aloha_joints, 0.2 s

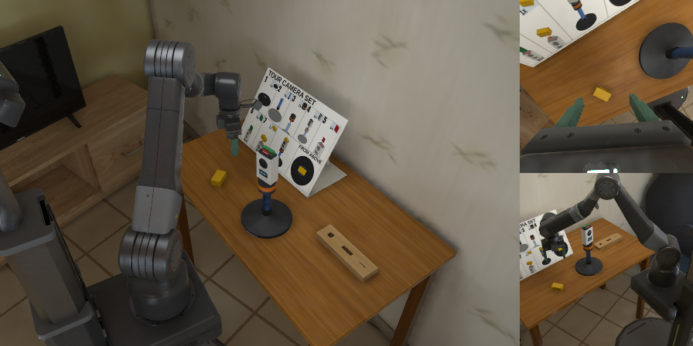R joints -52 48 73 0 60 67, 461 410 175, 0 -1 -100, -25 -97 1, 84. Torso joints 440. Base. Camera -45 -709 1165, 35 65 -68, 88 -48 0
[-0.910, 0.834, 1.270, -0.001, 1.041, 1.169, 0.76, 0.440, 0.000, 0.000, 0.000]

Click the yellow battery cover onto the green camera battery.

[-0.966, 0.902, 1.305, 0.001, 0.932, 1.468, 0.76, 0.440, 0.000, 0.000, 0.000]
